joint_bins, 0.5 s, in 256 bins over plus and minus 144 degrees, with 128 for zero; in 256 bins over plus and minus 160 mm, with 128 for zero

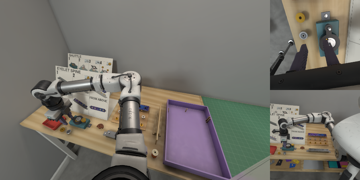R joints 26 100 -91 105 -82 87 19, 679 224 91, 1 0 -100, 87 -50 1, 34. Torso joints 591. Base. Camera 250 -28 591, 71 -25 -65, -33 -94 0

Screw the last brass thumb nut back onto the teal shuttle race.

121 124 127 122 124 128 74 80 128 128 128 128
